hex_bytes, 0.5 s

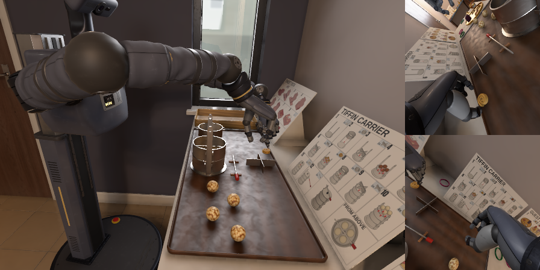R 168 255 589, 0 100 0, 100 0 1, 8, tips 15 30 124, 16 63 125, 6 43 74, -10 40 66, -21 39 59. L 290 391 878, 20 98 -3, 0 3 100, 30, tips 15 -16 124, 15 -77 125, 6 -44 74, -10 -40 66, -21 -39 60. Base. Camera 454, 1 39 92, 100 -3 0

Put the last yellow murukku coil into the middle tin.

7828238118068207A8E548008008008008008008008008008008008008008008007E07E4825808801858B15800800800800800800800800800800800800800800800800800800
